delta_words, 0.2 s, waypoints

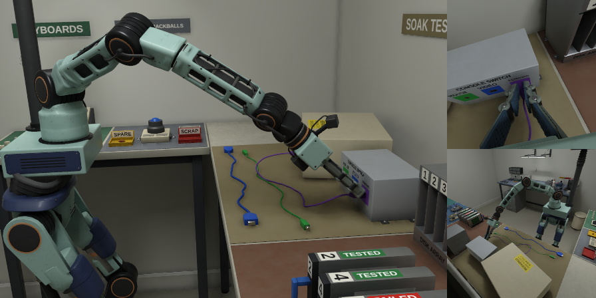R 301 410 1025, 72 69 6, 7 0 -100, 12. Camera 481, -1 28 96, 100 3 0

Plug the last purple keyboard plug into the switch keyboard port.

R left 1 tipaway 0 close 12
